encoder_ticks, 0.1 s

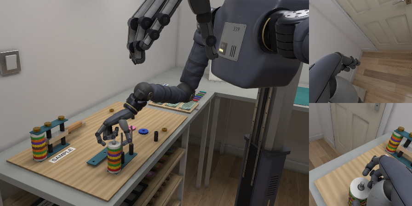R joints 9 13 -33 108 3 -64 59, 505 -33 962, 10 46 -88, 98 -21 0, 35, tips 15 13 110, 16 81 111, 6 45 70, -10 39 62, -22 40 56. L joints 70 74 -30 107 79 -98 25, 480 414 1362, 0 0 -100, -100 0 0, 96, tips 15 12 123, 21 -106 124, 4 -106 125, -13 -107 122, -28 -104 102. Torso joints 870. Camera 623 767 1423, -29 -89 -35, -96 29 4
2145,2198,1677,3274,2086,1322,2723,35,15,13,110,16,81,111,6,45,70,-10,39,62,-22,40,56,2847,2894,1706,3269,2944,936,2330,96,15,12,123,21,-106,124,4,-106,125,-13,-107,122,-28,-104,102,870

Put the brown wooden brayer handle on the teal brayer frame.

2146,2198,1677,3277,2086,1319,2723,34,15,12,110,15,81,111,6,43,73,-10,40,64,-22,40,58,2847,2895,1706,3269,2944,936,2330,96,15,12,123,21,-106,124,4,-106,125,-13,-107,122,-28,-104,102,870
